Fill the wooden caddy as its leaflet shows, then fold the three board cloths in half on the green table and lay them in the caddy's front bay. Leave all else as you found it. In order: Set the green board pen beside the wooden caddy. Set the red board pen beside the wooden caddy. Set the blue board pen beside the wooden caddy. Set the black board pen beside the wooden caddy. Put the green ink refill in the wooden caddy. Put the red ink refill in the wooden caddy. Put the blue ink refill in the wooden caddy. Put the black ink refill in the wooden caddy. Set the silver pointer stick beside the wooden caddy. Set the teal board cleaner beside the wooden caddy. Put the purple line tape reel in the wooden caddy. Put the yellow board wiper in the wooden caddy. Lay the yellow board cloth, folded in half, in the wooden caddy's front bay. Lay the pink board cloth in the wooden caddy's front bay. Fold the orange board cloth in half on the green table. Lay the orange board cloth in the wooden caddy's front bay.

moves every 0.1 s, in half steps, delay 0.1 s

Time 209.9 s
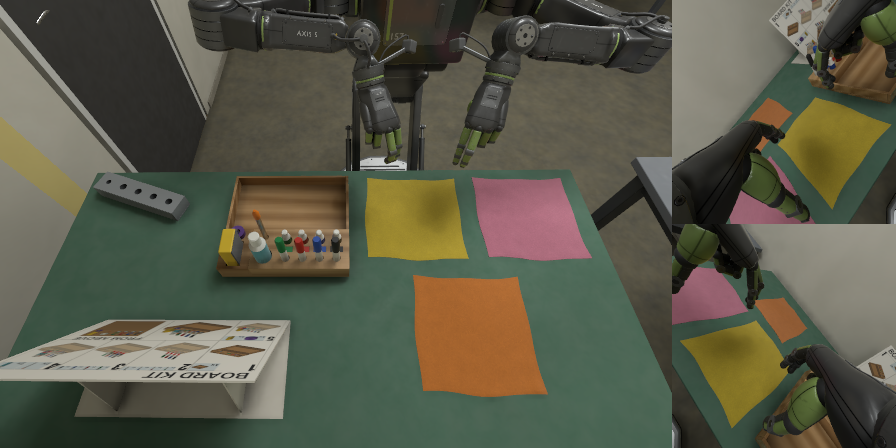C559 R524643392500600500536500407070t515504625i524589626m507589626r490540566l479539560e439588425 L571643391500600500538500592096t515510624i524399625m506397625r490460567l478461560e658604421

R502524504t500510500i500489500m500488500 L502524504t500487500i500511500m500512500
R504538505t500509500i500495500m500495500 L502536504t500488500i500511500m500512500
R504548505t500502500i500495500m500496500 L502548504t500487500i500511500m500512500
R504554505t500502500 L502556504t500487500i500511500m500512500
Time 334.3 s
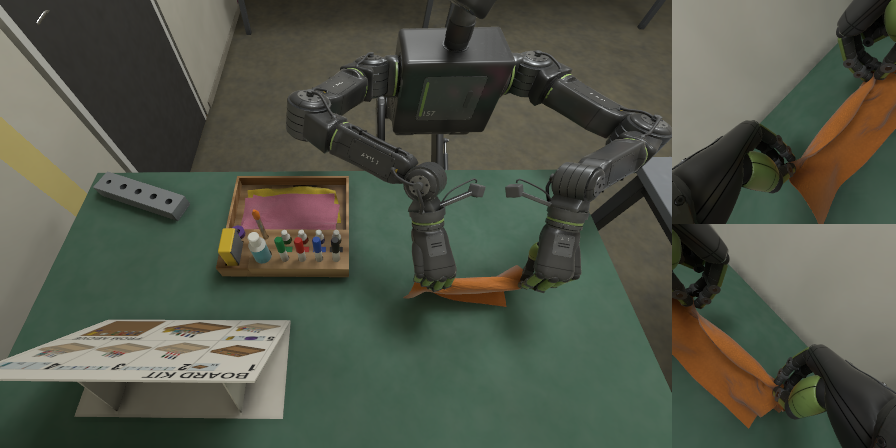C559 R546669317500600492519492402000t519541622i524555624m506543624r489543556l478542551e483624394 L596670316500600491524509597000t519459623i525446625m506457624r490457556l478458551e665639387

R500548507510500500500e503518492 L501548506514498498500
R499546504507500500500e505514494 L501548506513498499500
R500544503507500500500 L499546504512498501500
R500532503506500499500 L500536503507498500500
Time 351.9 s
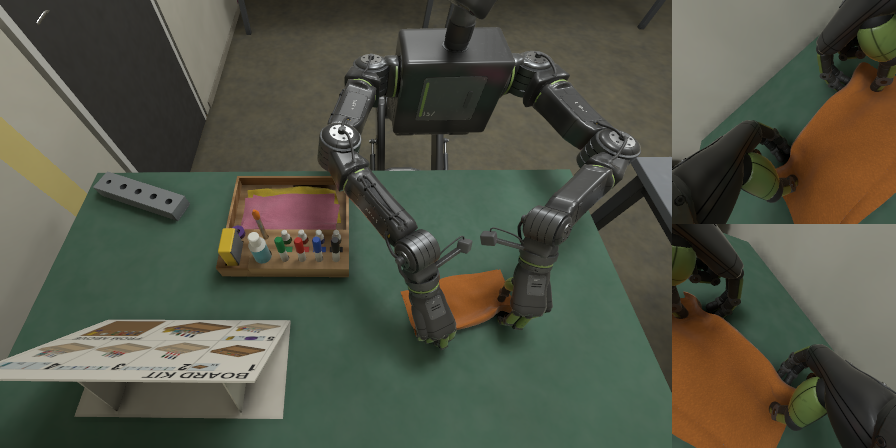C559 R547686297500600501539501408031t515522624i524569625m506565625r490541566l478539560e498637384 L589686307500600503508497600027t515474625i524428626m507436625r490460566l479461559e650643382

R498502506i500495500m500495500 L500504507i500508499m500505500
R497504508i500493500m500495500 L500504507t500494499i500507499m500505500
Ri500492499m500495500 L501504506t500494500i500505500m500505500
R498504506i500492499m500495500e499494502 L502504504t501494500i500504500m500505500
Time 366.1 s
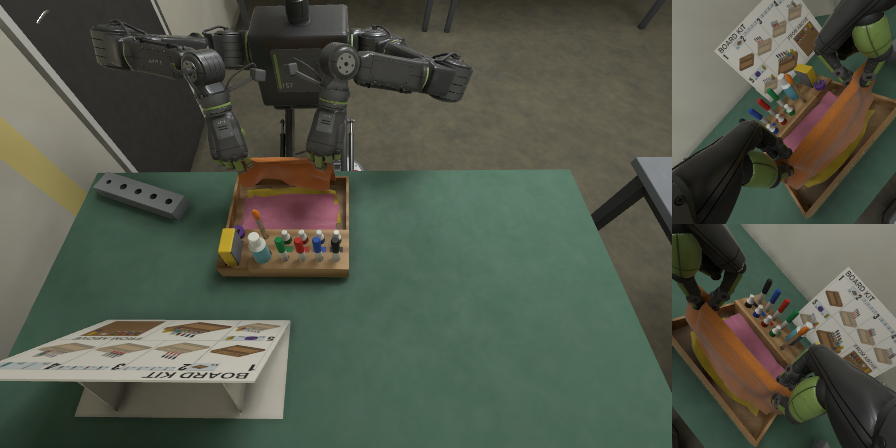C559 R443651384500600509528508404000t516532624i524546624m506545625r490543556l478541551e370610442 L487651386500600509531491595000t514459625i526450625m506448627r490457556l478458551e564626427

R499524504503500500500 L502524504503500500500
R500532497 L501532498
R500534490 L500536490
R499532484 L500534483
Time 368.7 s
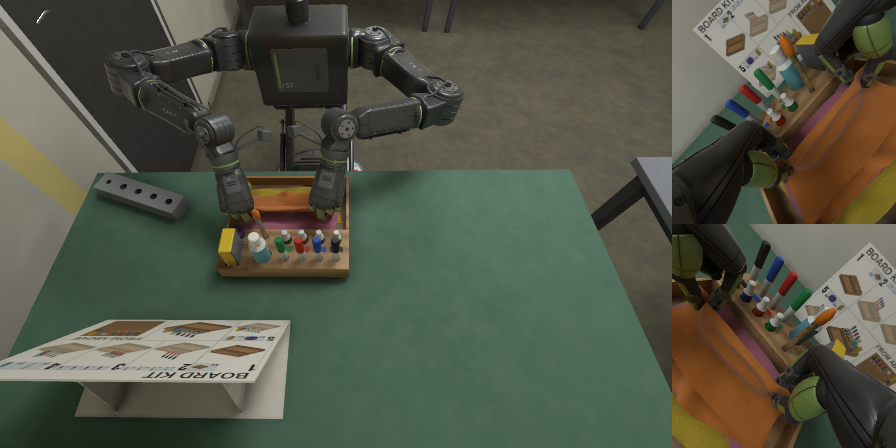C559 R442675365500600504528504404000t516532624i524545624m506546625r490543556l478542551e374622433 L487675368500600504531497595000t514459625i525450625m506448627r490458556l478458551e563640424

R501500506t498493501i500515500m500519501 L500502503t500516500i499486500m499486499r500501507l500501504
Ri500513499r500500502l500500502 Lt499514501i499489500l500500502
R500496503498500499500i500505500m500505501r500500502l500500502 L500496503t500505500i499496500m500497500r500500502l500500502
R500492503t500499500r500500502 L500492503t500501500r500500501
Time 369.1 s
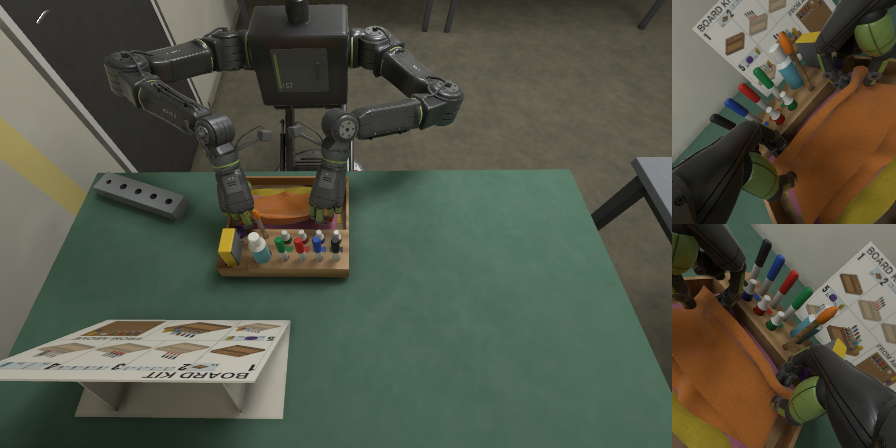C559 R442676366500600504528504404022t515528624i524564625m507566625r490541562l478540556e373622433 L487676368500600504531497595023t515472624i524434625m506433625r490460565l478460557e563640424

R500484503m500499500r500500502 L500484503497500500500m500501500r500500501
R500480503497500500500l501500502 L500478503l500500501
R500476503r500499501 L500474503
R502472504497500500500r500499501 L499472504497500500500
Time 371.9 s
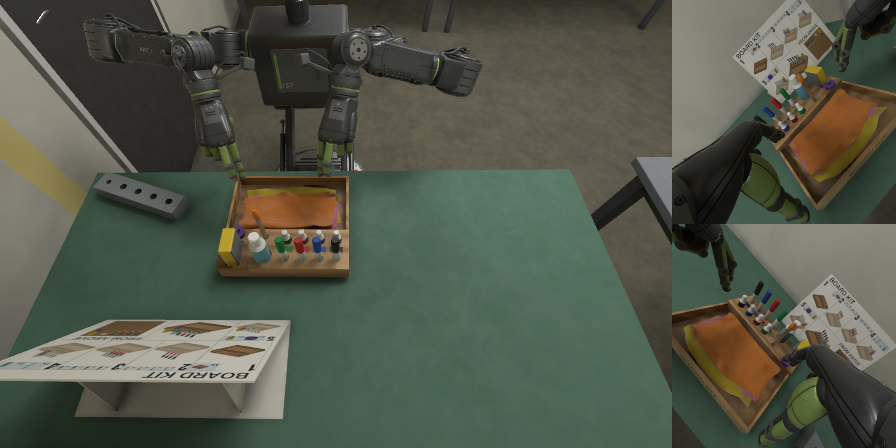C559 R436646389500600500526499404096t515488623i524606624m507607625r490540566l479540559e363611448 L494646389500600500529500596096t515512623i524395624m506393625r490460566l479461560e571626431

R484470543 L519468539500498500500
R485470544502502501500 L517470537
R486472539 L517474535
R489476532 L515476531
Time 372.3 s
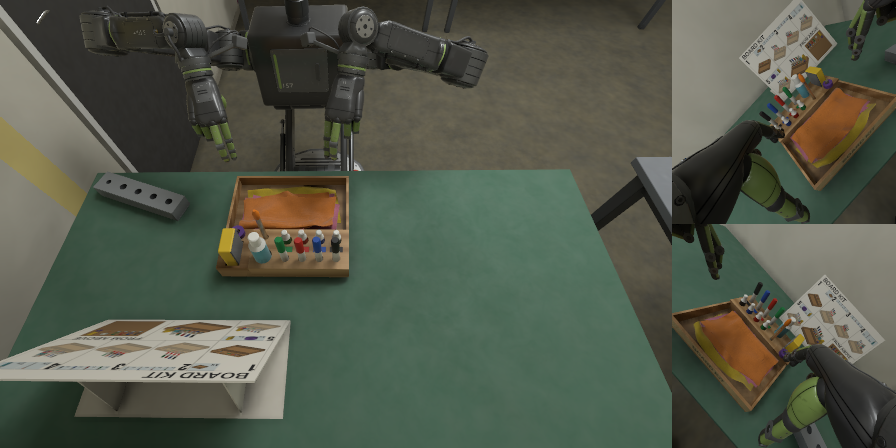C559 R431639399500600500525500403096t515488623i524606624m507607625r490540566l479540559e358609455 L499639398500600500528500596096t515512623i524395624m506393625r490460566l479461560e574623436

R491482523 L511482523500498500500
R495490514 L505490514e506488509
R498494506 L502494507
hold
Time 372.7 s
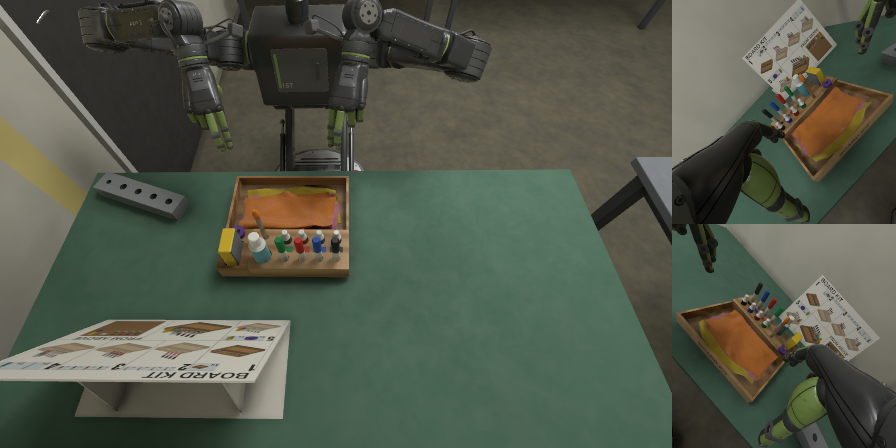C559 R430637402500600500525500403096t515488623i524606624m507607625r490540566l479540559e357609457 L500637401500600500527500596096t515512623i524395624m506393625r490460566l479461560e576621437

hold
hold
hold
hold
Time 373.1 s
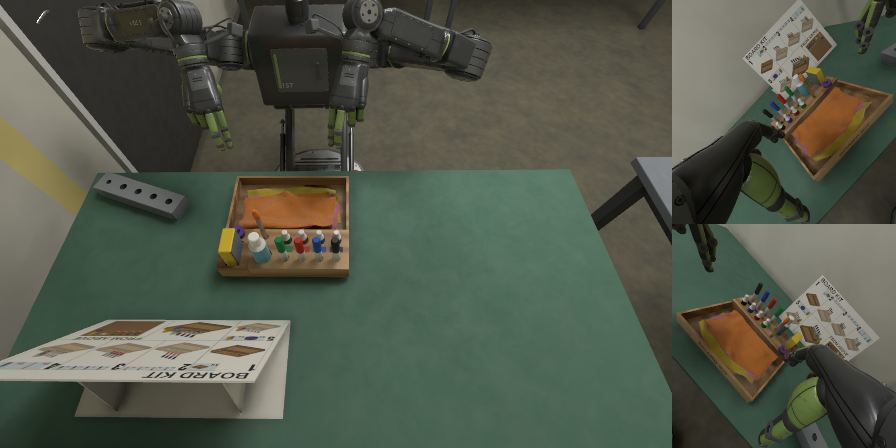C559 R430637402500600500525500403096t515488623i524606624m507607625r490540566l479540559e357609458 L500637401500600500527500596096t515512623i524395624m506393625r490460566l479461560e576620438

hold
hold
hold
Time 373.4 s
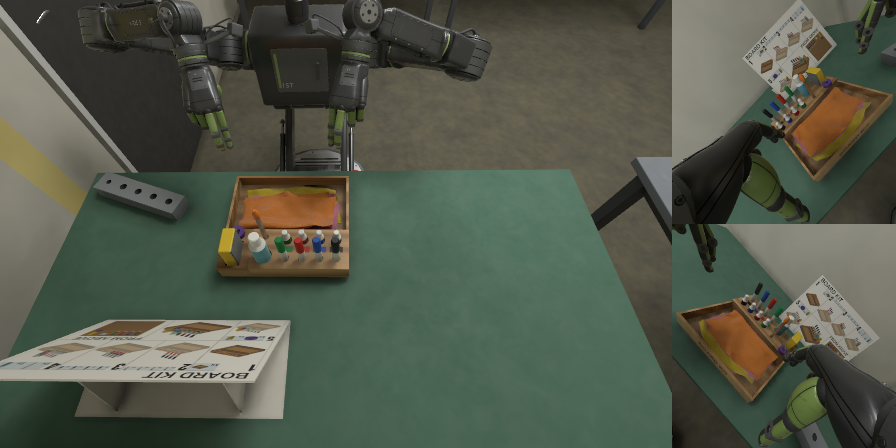C559 R430637402500600500525500403096t515488623i524606624m507607625r490540566l479540559e357609457 L500637401500600500527500596096t515512623i524395624m506393625r490460566l479461560e576620438

R500498503
hold
hold
hold
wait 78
done
